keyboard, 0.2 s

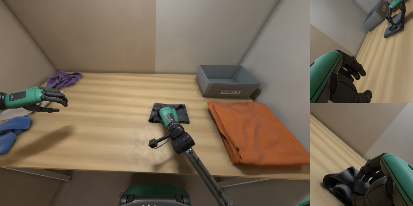R 32 456 330, -15 81 57, -22 -59 78, 32, tips 15 23 124, 21 70 125, 4 71 125, -13 71 122, -28 72 109. L -413 342 294, 27 89 36, -81 42 -41, 31, tips 15 -24 124, 21 -69 125, 4 -69 125, -13 -70 122, -28 -72 109. Base. Head 0 40. Camera 496, 0 73 68, 100 0 0

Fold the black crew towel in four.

R> x4 thumb 0 3 0 index 0 -3 0 middle 0 -3 0 ring 0 -3 0 little 0 -3 0
